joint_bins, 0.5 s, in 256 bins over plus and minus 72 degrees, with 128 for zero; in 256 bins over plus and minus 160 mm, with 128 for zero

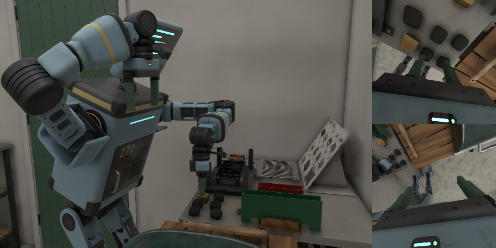R joints 158 54 -88 110 -48 115 -114, 325 -266 442, 0 0 -100, 0 -100 0, 110. L joints 112 21 -100 115 87 -81 121, 375 39 83, 0 0 -100, 44 -90 0, 48. Torso joints 453. Base. Camera 772 -968 532, -41 90 -18, 91 41 -2

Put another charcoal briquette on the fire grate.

128 128 128 128 128 128 128 255 124 114 126 119 124 130 115 113 128 128 128 128
